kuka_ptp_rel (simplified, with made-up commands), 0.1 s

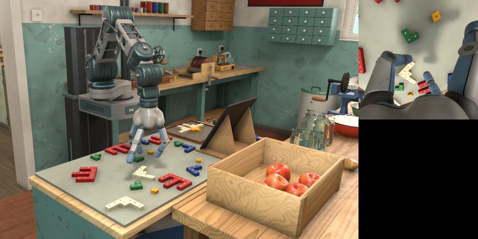R joints 63 -45 35 97 -1 48 -33, 535 -268 71, 0 1 -100, 96 28 0, 46, tips 0 -33 157, 124 0 138, 0 33 157, -124 0 138. Torso joints 591. Base. Camera 1306 -1052 507, -61 74 -28, 77 64 3

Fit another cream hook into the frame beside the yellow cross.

PTP_REL {A1 -0.58, A2 1.87, A3 2.26, A4 -3.22, A5 0.68, A6 1.14, A7 -2.47}
GRIP(46.2)
